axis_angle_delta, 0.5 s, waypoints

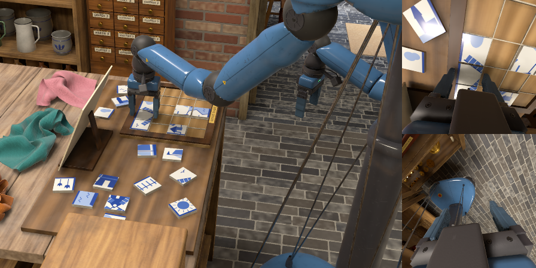R 220 -231 61, 0 0 -100, 0 -100 0, 94. L 622 115 48, 0 0 -100, -89 -46 0, 66. Base. Camera -351 1268 983, 45 -69 -56, -82 -57 5

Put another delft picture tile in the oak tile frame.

right position: 0.0 0.0 0.0
left position: -1.0 2.1 1.8
base: 0.0 0.0 0.0
